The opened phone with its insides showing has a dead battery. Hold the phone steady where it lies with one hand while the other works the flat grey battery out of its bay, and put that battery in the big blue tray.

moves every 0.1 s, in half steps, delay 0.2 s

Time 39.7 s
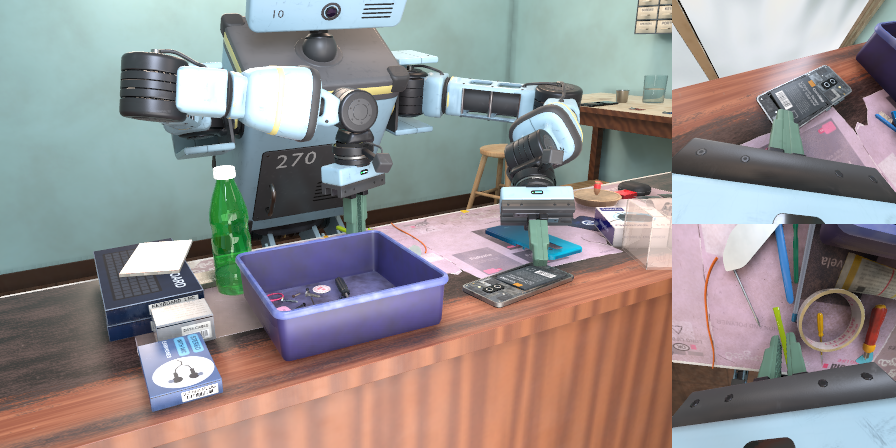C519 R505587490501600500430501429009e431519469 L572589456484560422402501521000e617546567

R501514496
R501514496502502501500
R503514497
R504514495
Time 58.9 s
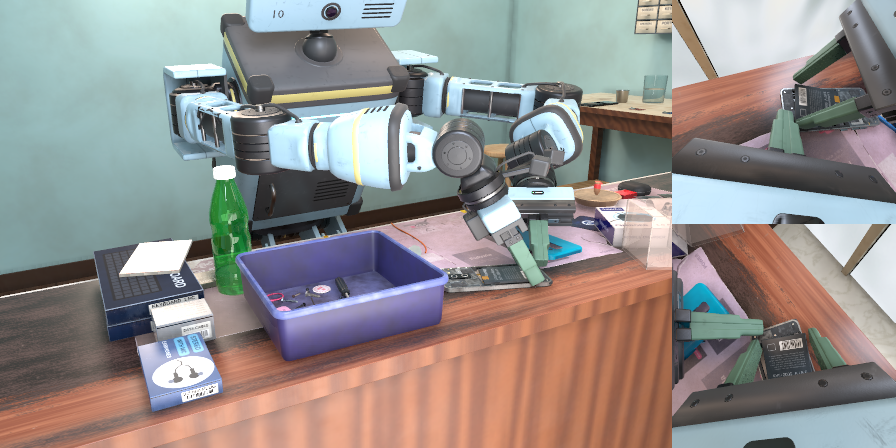C519 R567590449550587497495500400066e469542479 L572589456483560422402500521000e617546567

R503508497
hold
R501508496500500500494
hold
R501508496499500502494
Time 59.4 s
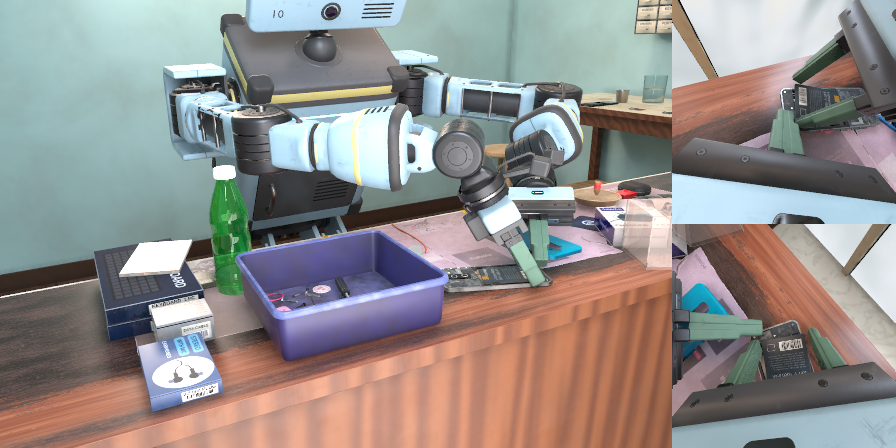C519 R568590449550587497495500400066e469542479 L572589456483560422402500521000e617546567

hold
R501508496502500501494
hold
hold
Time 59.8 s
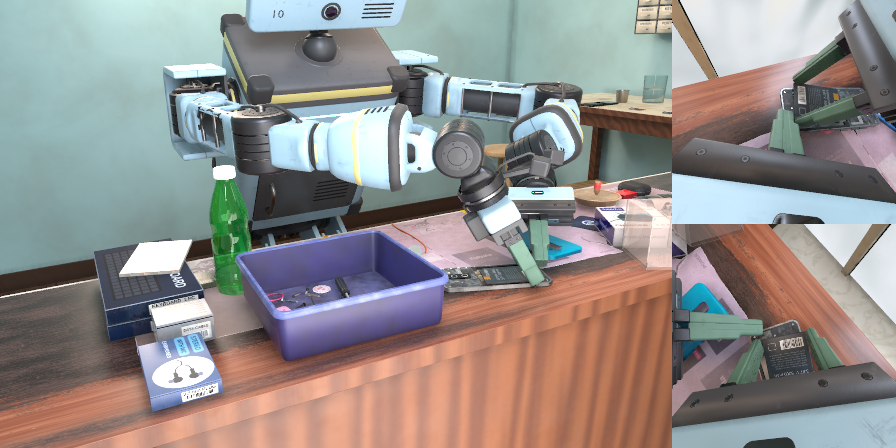C519 R568590449550587497495500400061e469542479 L572589456483560422402500521000e617546567

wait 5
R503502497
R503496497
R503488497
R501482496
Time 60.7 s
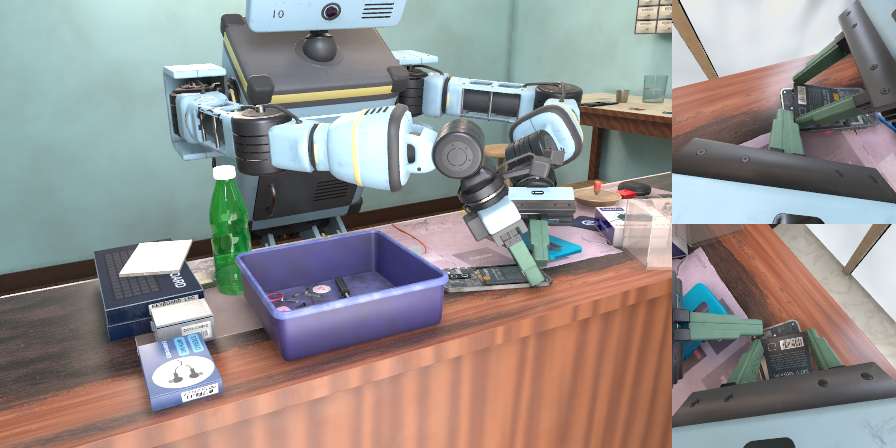C519 R568590449550587498495500400061e469542479 L572589456483560422402500521000e617546567

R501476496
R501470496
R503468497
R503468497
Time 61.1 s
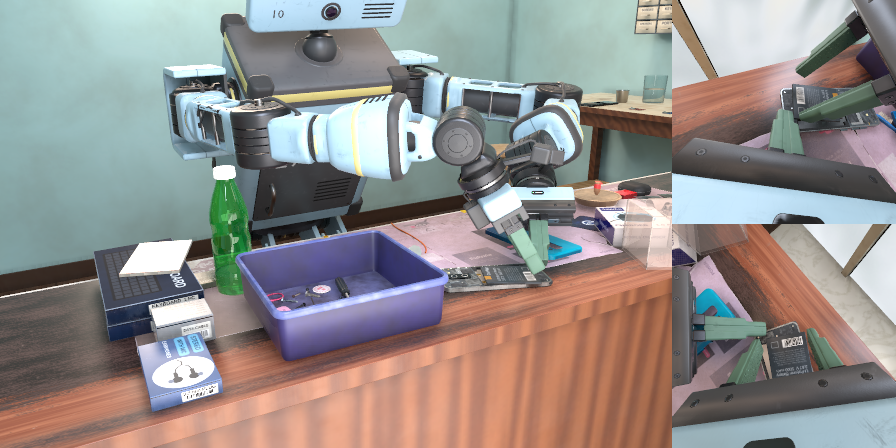C519 R568585449550587498495500400062e469540479 L572589456483560422402500521000e617546567

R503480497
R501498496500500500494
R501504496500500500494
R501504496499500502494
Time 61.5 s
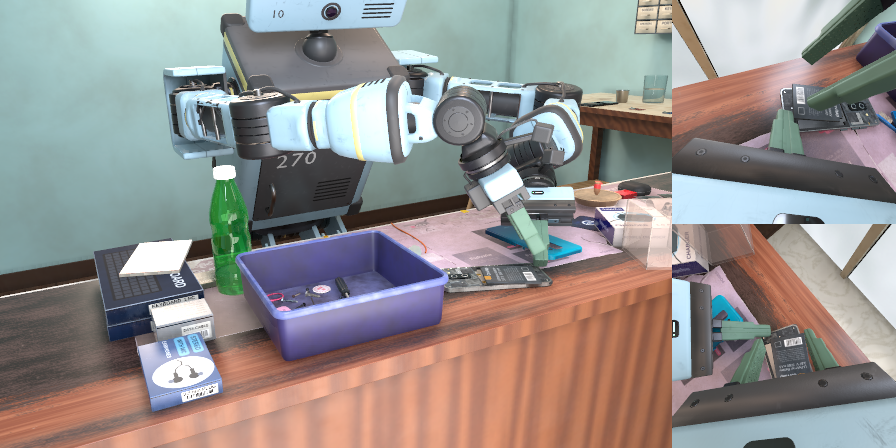C519 R568579449550587498495500400055e469536479 L572589456483560422402500521000e617546567

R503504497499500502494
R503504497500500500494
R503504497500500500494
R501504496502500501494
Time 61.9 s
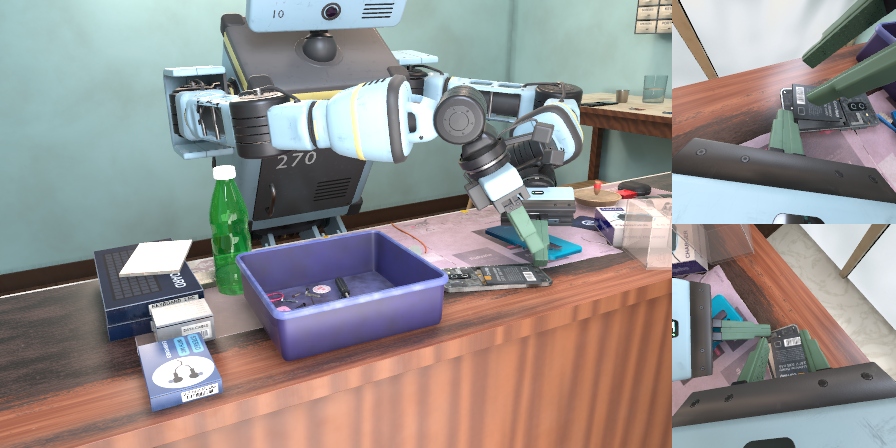C519 R568579449549587497495499400040e469536479 L572589456483560422402500521000e617546567

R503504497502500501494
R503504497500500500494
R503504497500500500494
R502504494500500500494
